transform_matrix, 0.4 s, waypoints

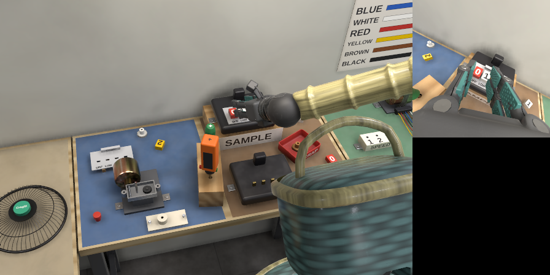R 807 -168 1029, 79 14 -59, 17 -99 -1, 33. Camera -138 248 1950, 66 -21 -72, -29 -96 1
matrix: 0.584 0.170 0.794 0.807 0.096 -0.985 0.141 -0.168 0.806 -0.006 -0.592 1.029; gripper: 0.033

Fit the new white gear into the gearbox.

matrix: 0.613 0.050 0.788 0.860 0.027 -0.999 0.042 -0.042 0.789 -0.004 -0.614 1.074
